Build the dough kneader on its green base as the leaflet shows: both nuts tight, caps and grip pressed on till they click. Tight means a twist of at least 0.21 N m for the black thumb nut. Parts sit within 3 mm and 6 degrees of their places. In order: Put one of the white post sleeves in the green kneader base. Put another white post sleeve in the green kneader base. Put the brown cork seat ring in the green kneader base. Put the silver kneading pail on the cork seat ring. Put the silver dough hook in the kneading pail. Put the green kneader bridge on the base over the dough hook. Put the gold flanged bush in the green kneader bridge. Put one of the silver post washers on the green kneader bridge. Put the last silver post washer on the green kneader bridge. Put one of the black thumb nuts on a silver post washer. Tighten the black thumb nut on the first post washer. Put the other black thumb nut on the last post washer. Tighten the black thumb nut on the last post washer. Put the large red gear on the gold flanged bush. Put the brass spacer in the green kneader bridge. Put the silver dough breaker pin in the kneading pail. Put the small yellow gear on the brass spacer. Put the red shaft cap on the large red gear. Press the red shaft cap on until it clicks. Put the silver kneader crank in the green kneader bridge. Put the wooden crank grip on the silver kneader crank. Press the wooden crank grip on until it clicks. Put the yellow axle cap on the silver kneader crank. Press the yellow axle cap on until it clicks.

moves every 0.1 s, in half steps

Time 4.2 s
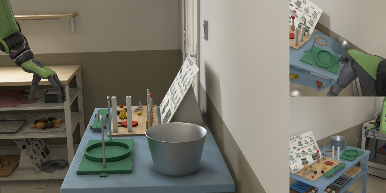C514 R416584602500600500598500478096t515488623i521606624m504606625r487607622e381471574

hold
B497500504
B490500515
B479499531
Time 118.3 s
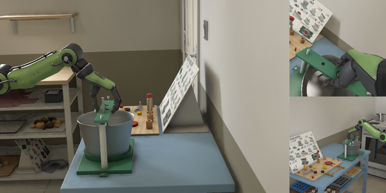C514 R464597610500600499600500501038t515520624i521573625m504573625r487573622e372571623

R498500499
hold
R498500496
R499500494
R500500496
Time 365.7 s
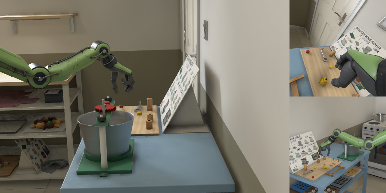C514 R472608717500600500584500555038t515521625i523573625m507574625r490540566e391578671

R499580502
R500558500
R499540497
R499520497
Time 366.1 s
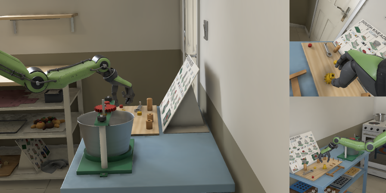C514 R472621717500600500584500554038t515521625i523573625m507574625r490540566e389582670

hold
hold
hold
hold
R501512503
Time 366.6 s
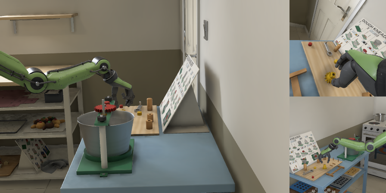C514 R472622717500600500584500554038t515521625i523573625m507574625r490540566e388582670

R502524504
R502532504
R502530501500502500500
R500530500
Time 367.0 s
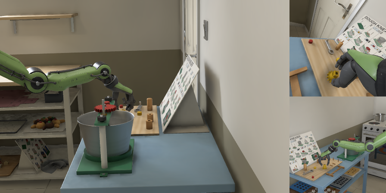C514 R473629718500600500584500554038t515521625i523573625m507574625r490540566e389582670

R500526500
R500516500
hold
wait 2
Rt500506500i500496500m500495500
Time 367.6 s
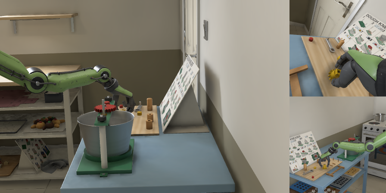C514 R473631718500600500584500554037t515521625i523573625m507573625r490540566e389582669

hold
Rm500495500
Rt500505500i500496500m500495500
Rt500505500i500496500m500495500
